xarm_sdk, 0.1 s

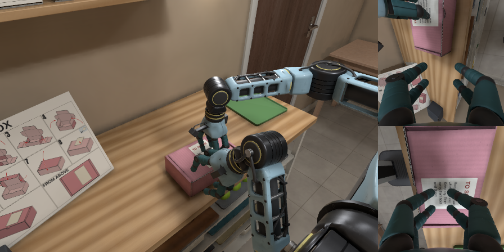R 515 -12 95, 1 0 -100, 100 -3 1, 22, tips 19 -19 131, 19 19 131, -19 19 131, -19 -19 131. L 404 115 154, 58 11 -81, -81 0 -58, 50, tips 19 33 131, 19 -33 131, -19 -33 131, -19 33 131. Base. Camera 93 423 659, 62 -49 -61, -62 -78 1
right.set_servo_cartesian([515.3, -12.0, 95.3, 179.6, -0.1, 88.5])
right.set_gripper_position(167)
right.move_thumb(18.7, -18.9, 131.3)
right.move_index(18.6, 19.2, 131.1)
right.move_middle(-18.6, 19.3, 131.3)
right.move_ring(-18.6, -19.1, 131.1)
left.set_servo_cartesian([403.7, 114.6, 153.6, -144.3, 5.3, -86.0])
left.set_gripper_position(379)
left.move_thumb(18.6, 32.9, 130.9)
left.move_index(18.6, -33.1, 131.1)
left.move_middle(-18.6, -32.9, 131.0)
left.move_ring(-18.6, 32.9, 131.2)
base.move(0.0, 0.0, 0.0)

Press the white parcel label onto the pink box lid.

right.set_servo_cartesian([506.1, -11.5, 85.6, 180.0, -0.1, 88.5])
right.set_gripper_position(162)
right.move_index(18.6, 18.6, 131.2)
right.move_middle(-18.6, 19.2, 131.3)
right.move_ring(-18.6, -19.7, 130.9)
left.set_servo_cartesian([404.1, 114.9, 153.3, -144.3, 5.3, -86.0])
left.move_middle(-18.6, -33.3, 130.8)
left.move_ring(-18.6, 32.9, 131.1)
base.move(0.3, 0.1, 0.0)
